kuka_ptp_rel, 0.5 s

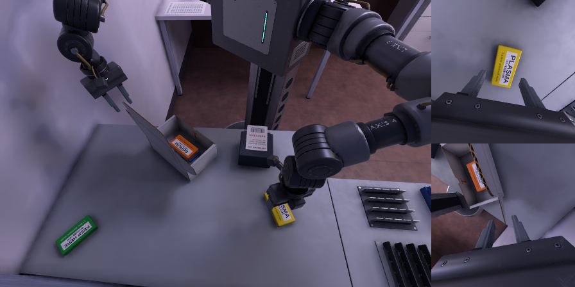R joints 116 9 -120 72 -69 39 -114, 602 -121 234, -8 11 -99, 100 -4 -9, 36. L joints 109 59 -128 110 -67 2 -160, 451 435 73, 0 0 -100, -87 48 0, 72. Torso joints 709. Base. Camera 721 458 701, -38 -43 -82, -70 71 -5

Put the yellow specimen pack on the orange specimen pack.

R: PTP_REL {A1 -0.02, A2 0.13, A3 0.09, A4 0.23, A5 0.04, A6 -0.17, A7 0.12}
L: PTP_REL {A1 -8.31, A2 0.20, A3 2.51, A4 -1.92, A5 3.17, A6 -4.66, A7 -1.61}
